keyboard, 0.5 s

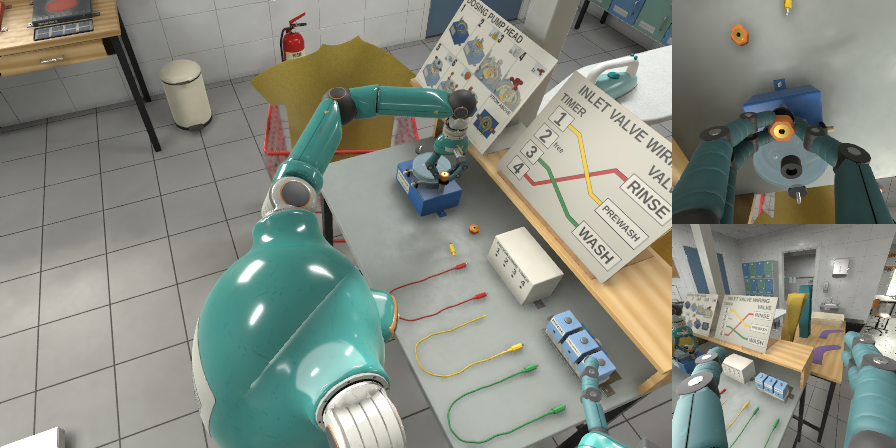R 404 623 220, 66 7 74, 75 -4 -66, 126, tips 0 -75 146, 12 74 147, -12 74 147. L 296 910 957, -1 100 1, -99 -1 -12, 19, tips 0 19 145, 12 -17 145, -12 -18 146. Base. Camera 1050, -1 76 65, 100 1 0

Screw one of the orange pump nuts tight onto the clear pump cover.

L> q20 z14 thumb 0 9 1 index 0 -9 1 middle 0 -8 0
